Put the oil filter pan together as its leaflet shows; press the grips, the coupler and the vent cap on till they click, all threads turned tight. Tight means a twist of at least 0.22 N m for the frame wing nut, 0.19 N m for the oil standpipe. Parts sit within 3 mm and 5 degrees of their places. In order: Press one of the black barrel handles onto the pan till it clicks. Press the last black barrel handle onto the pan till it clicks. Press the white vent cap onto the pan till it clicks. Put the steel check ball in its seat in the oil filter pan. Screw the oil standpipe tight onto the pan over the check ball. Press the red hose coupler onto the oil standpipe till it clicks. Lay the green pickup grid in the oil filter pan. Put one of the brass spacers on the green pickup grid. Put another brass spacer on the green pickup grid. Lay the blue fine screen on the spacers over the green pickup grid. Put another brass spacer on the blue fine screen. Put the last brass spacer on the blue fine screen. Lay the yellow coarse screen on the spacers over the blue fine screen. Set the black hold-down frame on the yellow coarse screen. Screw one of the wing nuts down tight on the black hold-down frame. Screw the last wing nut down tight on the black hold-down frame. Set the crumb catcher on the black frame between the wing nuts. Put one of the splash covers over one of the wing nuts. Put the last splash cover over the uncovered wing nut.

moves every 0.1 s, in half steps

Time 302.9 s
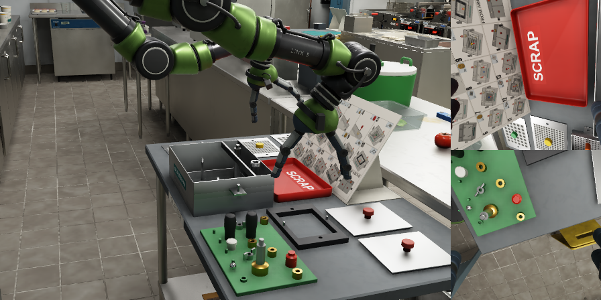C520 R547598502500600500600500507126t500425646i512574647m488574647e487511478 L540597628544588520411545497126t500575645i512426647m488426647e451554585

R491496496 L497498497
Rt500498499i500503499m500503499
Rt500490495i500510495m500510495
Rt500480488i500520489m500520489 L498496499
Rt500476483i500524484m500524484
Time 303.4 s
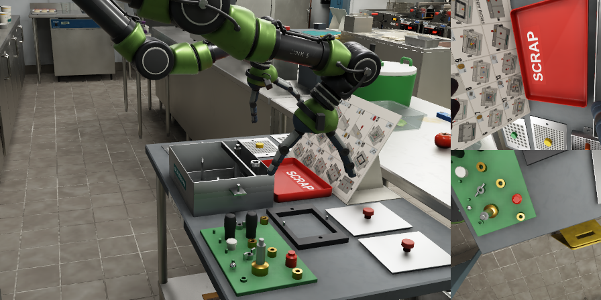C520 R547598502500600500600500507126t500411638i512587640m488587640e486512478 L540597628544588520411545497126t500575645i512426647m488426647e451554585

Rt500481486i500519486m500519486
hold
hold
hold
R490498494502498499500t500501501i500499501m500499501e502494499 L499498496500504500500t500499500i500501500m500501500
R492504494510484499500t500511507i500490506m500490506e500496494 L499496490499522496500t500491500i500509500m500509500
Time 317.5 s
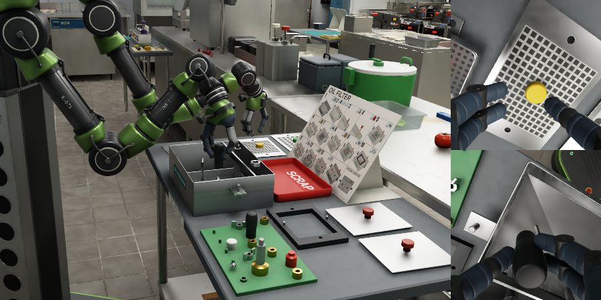C520 R498620588498600500421499561019t500482644i512517646m488520647e420620584 L530644720500600500574500567036t500527645i512474647m488474647e439622690

R463500667503464503500
R465500666503464503500
R463500667503464503500
R464500664503464503500
R462500665503464503500
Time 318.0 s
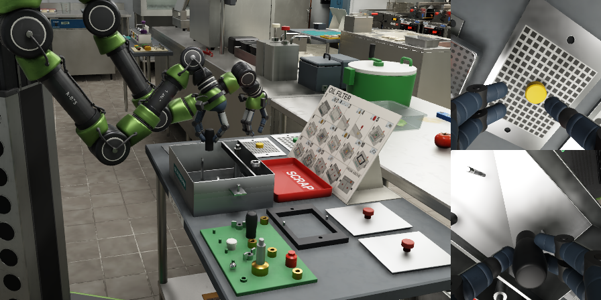C520 R489620628495600500406496535019t500482644i512517646m488520647e418618598 L530644720500600500574500567036t500527645i512474647m488474647e439622690

R464500662502466501500
R465502652502468501500
R469506634502472501500
R476518599502478501500
R485528562502486501500
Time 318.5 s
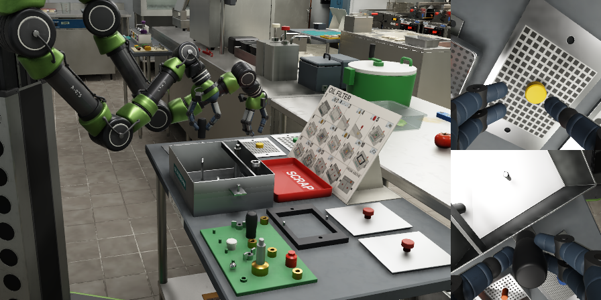C520 R482622659494600499401494513019t500482644i512517646m488520647e417613612 L530644720500600500574500567036t500527645i512474647m488474647e439622690

R493526529
hold
hold
hold
hold
R499500496502500499500
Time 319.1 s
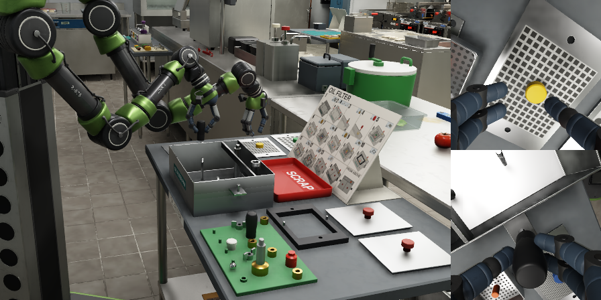C520 R482625663493600500401493510019t500482644i512517646m488520647e416613612 L530644720500600500574500567036t500527645i512474647m488474647e439622690

R500502494506500498500
R504504491507500496500t500527487i500477489m500473488
R502506491
R500510494
R499512496
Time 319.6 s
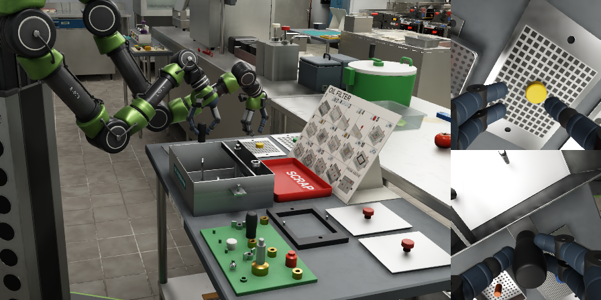C520 R482627662495600503401495510019t500482644i512517646m488520647e415615610 L530644720500600500574500567036t500527645i512474647m488474647e439622690

hold
Rt500525489i500479491m500475489
Rt500523490i500481492m500476490
hold
hold
hold
